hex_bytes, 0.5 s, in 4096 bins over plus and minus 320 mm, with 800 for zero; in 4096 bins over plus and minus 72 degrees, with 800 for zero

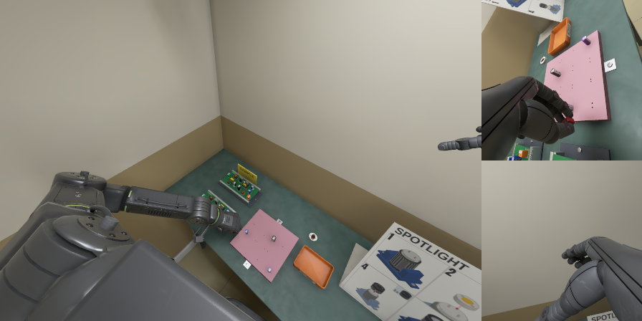R 351 175 212, -27 68 68, 93 1 36, 81, tips 13 -10 103, 18 89 104, 3 90 105, -11 90 102, -24 88 86. L -34 679 276, 1 98 19, -99 -1 11, 4, tips 12 -31 104, 20 -47 105, 5 -47 105, -9 -34 49, -18 -34 44. Base. Camera 757, 0 72 69, 100 0 0

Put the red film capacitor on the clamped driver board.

80080080080080080000080080080080080080080080080080080080080080080073095083886E7F7A7CFFF800800800800800800800800800800800800800800800800800800
